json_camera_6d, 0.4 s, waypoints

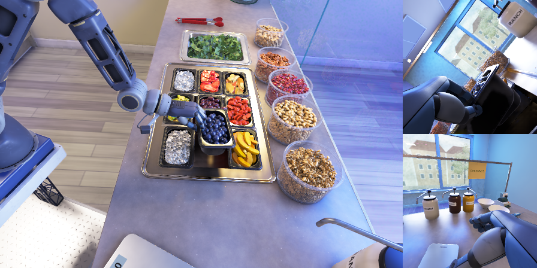R -265 174 242, 54 12 83, 68 52 -52, 81, tips 13 -10 103, 18 89 104, 3 90 105, -11 90 102. L -6 -19 734, 49 59 64, -87 29 40, 0, tips 14 -34 104, 17 -45 105, 3 -43 105, -11 -44 101. Camera 627, 6 -66 -75
{"right": {"position": [-0.265, 0.174, 0.242], "rotation": [0.492, -0.848, -0.197, 0.682, 0.517, -0.518], "gripper": 0.081, "thumb": [0.013, -0.010, 0.103], "index": [0.018, 0.089, 0.104], "middle": [0.003, 0.090, 0.105], "ring": [-0.011, 0.090, 0.102]}, "left": {"position": [-0.006, -0.019, 0.734], "rotation": [-0.050, 0.755, -0.654, -0.870, 0.289, 0.399], "gripper": 0.000, "thumb": [0.014, -0.034, 0.104], "index": [0.017, -0.045, 0.105], "middle": [0.003, -0.043, 0.105], "ring": [-0.011, -0.044, 0.101]}}

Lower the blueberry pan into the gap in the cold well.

{"right": {"position": [-0.265, 0.174, 0.241], "rotation": [0.492, -0.848, -0.198, 0.682, 0.516, -0.519], "gripper": 0.081, "thumb": [0.013, -0.010, 0.103], "index": [0.018, 0.089, 0.104], "middle": [0.003, 0.090, 0.105], "ring": [-0.011, 0.090, 0.102]}, "left": {"position": [-0.006, -0.021, 0.734], "rotation": [-0.049, 0.755, -0.654, -0.867, 0.292, 0.403], "gripper": 0.000, "thumb": [0.017, -0.062, 0.088], "index": [0.016, -0.027, 0.097], "middle": [0.004, -0.035, 0.101], "ring": [-0.010, -0.042, 0.100]}}
